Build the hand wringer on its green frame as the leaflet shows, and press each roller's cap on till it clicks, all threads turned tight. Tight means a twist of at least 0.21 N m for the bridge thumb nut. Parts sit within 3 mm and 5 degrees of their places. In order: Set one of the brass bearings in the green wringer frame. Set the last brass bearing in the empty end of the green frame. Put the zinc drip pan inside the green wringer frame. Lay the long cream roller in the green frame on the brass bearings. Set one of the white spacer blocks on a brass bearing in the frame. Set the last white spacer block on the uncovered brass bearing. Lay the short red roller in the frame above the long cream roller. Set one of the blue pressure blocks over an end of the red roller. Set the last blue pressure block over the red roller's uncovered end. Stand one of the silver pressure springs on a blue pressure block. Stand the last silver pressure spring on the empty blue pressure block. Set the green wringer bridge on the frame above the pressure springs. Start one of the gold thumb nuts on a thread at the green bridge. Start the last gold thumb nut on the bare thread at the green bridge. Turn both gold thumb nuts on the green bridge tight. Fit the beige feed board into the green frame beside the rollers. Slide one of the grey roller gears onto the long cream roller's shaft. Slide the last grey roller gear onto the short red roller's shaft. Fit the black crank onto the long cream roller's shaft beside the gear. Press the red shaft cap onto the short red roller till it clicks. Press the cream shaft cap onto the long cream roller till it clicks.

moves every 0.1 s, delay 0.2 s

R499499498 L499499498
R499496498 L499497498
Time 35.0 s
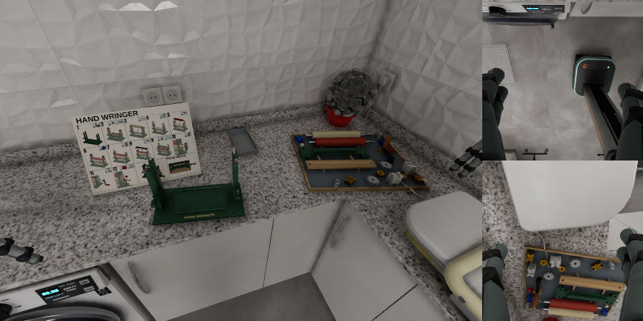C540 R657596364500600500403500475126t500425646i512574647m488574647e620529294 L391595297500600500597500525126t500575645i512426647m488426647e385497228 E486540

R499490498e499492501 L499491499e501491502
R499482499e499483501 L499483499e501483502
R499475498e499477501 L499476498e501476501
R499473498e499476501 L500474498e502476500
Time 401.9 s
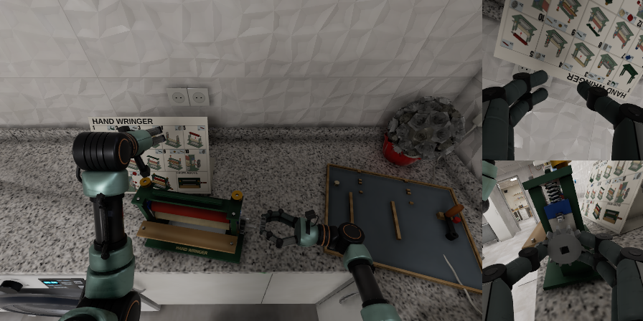C548 R519657327402501518517525595032t500476644i512525646m488525646e573631241 L435609369492562578406522473034t500526645i512475647m488475647e438628267 E500549

R494490500
R489486501t500524491m500479493
R486486502499501499500
R485490501
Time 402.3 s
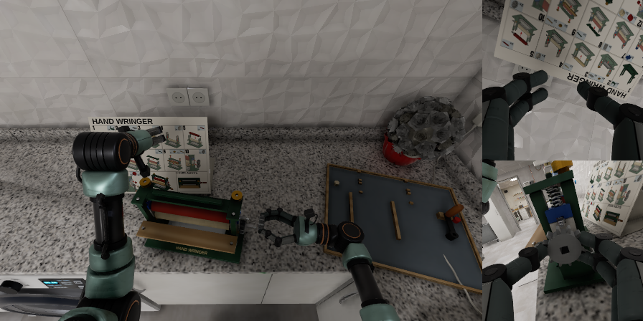C548 R516653328402501518517525595032t500476644i512525646m488525646e571632241 L435609369492562578406522473034t500526645i512475647m488475647e438628267 E500549

R488495500500500500500
R493498500
hold
hold
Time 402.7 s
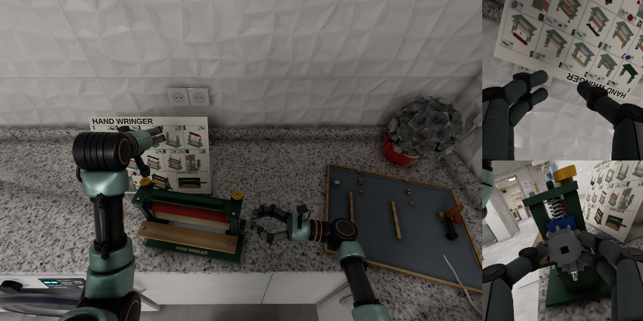C548 R512651329402502518518526595032t500476645i512525646m488525646e568632240 L435609369492562578406522473034t500526645i512475647m488475647e438628267 E500549

hold
hold
R499499499
R497499499
R495498500
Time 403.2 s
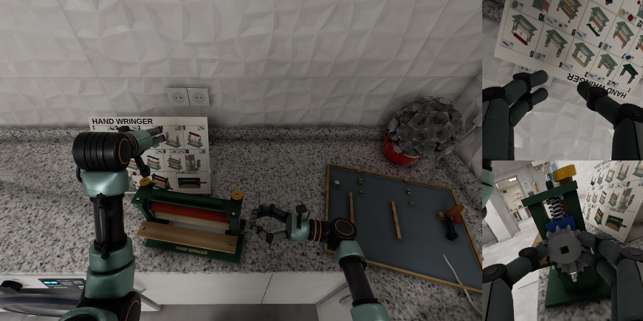C548 R511651329402502518518525595032t500476645i512525646m488525646e568632240 L435609369492562578406522473034t500526645i512475647m488475647e438628267 E500549

R494498500
R494498500
R494499500
R494499500
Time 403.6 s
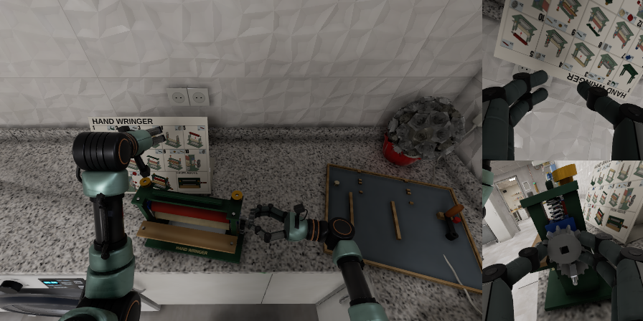C548 R509651329402502518518526595032t500476645i512525646m488525646e566632241 L435609369492562578406522473034t500526645i512475647m488475647e438628267 E500549

R494499500
R494499499
R494499499
R494499499
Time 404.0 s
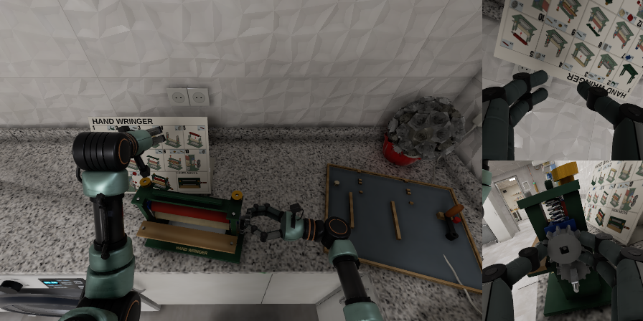C548 R507651329402502518518525595032t500476645i512525646m488525646e564632241 L435609369492562578406522473034t500526645i512475647m488475647e438628267 E500549

R494499500
R495499499
hold
hold
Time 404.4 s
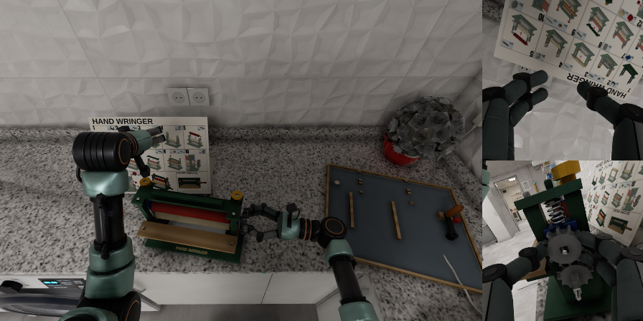C548 R504651330402502518518525595032t500476645i512525646m488525646e562633241 L435609369492562578406522473034t500526645i512475647m488475647e438628267 E500549

hold
R500499499t500515495i500487496m500487496
Rt500503500i500498500m500498500
Rt500499500i500501500m500501500
Rt500498500i500503500m500502500
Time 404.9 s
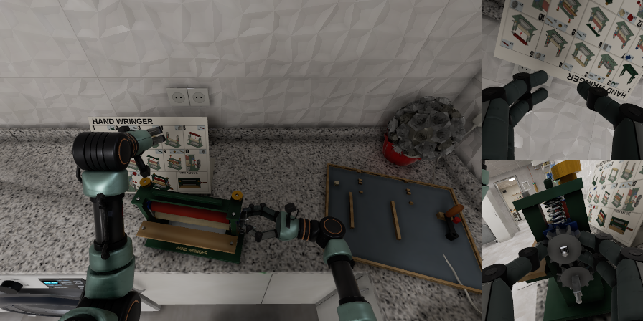C548 R504651330402502518518525595033t500475645i512525646m488525646e561633241 L435609369492562578406522473034t500526645i512475647m488475647e438628267 E500549

Rt500497500i500503500m500503500
Rt500494500i500506500m500506500
Rt500490500i500508500m500510500
Rm500508500
Rm500505500
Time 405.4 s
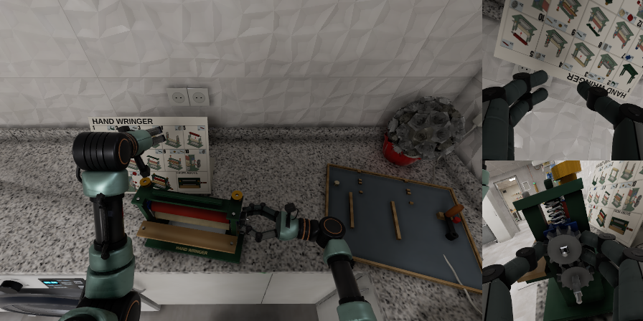C548 R504651330402502518518525595046t500469645i512531647m488531646e561633241 L435609369492562578406522473034t500526645i512475647m488475647e438628267 E500549

Rm500501500
hold
hold
R509498497
R520497496
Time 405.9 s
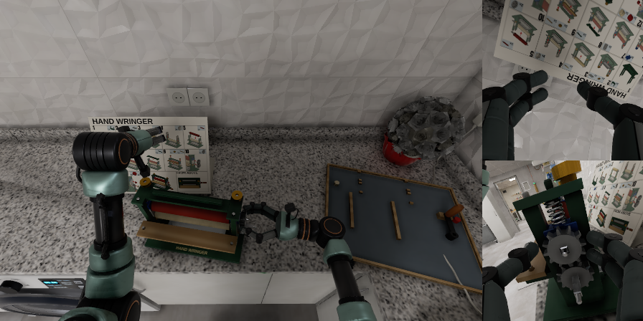C548 R504651330402502518518525595055t500463645i512535646m488536646e561633241 L435609369492562578406522473034t500526645i512475647m488475647e438628267 E500549

R535498496503497497500
R545500497506493493500
R550503500509488489500
R552505501511486486500
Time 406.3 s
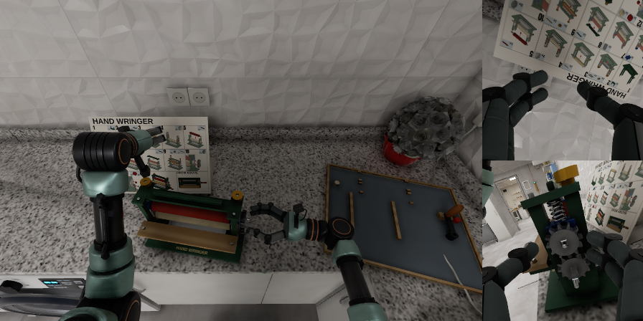C548 R517651329401506514515521597055t500463645i512535646m488536646e573632243 L435609369492562578406522473034t500526645i512475647m488475647e438628267 E500549

R552506501513486485500
R553506498513487485500
R553506497513488486500
R553506496513488486500
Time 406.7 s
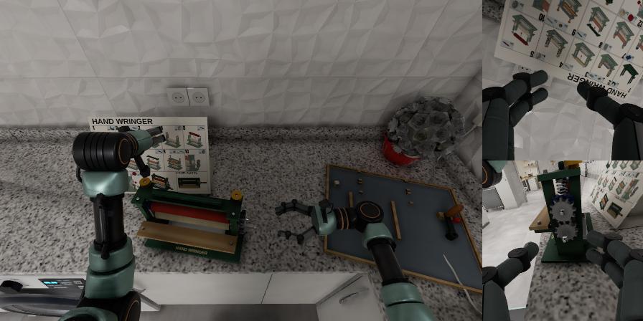C548 R538654328403525498498503600055t500463645i512535646m488536646e588626251 L435609369492562578406522473034t500526645i512475647m488475647e438628266 E500549

R552505496512489486500
R553505496512488485500
R552504496512488485500
R552504496512488486500
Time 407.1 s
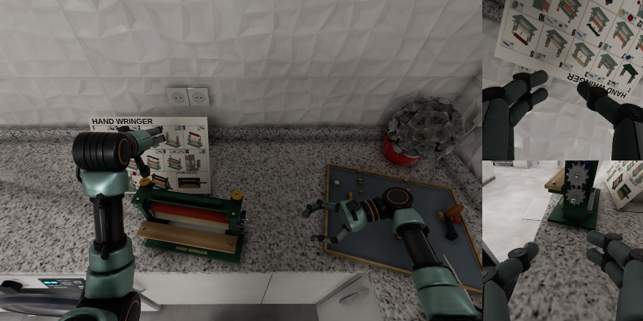C548 R558657327410542489483489598055t500463645i512535646m488536646e600620256 L435609369492562578406522473034t500526645i512475647m488475647e438628267 E500549

R553504496511489486500
R553504496511488486500
R551504497511488486500
R552504497511488486500
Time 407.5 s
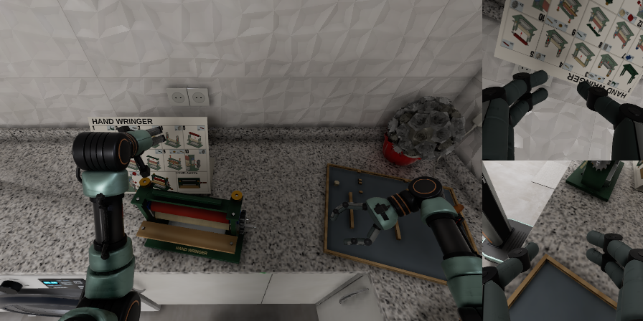C548 R581660326423562484464478591055t500463645i512535646m488536646e609613258 L435609369492562578406522473034t500526645i512475647m488475647e438628266 E500549

R552504497511488486500
R554503496511487486500
R553503496510487486500
R552503497510487486500
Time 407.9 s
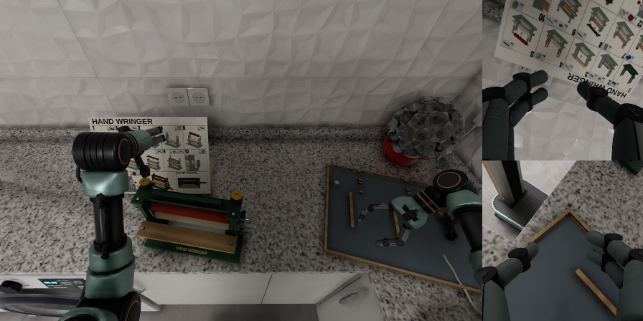C548 R607662325442580483441474576055t500463645i512535646m488536646e615606259 L435609369492562578406522473034t500526645i512475647m488475647e437628266 E500549

R552503497510487486500
R552503497510487486500
R551502497509487486500
R553502497509487486500
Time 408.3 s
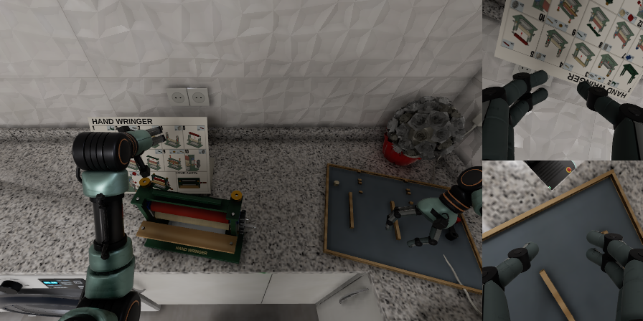C548 R627664324459590485426476562055t500463645i512535646m488536646e620601259 L435609369492562578406522473034t500526645i512475647m488475647e437628267 E500549

R552502497509487486500
R552502497509487486500
R551502497508486485500
R549501497507487486500
